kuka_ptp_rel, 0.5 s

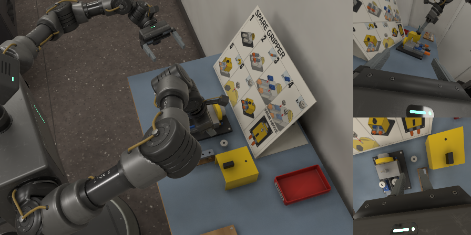R joints 122 13 -117 99 -68 8 3, 593 -131 128, 34 -6 -94, -16 -99 0, 36. L joints 63 49 -55 77 -49 50 -130, 612 224 121, 10 -99 -12, -99 -10 5, 110. Torso joints 635. Base. Camera 263 -701 1190, 20 51 -84, 90 -43 -5

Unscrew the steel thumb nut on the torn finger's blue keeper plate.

R: PTP_REL {A1 -5.60, A2 -10.92, A3 -1.11, A4 -20.74, A5 -2.88, A6 18.81, A7 -9.18}
R: GRIP(39.0)
L: PTP_REL {A1 -0.05, A2 0.01, A3 0.09, A4 0.21, A5 0.03, A6 -0.18, A7 0.11}
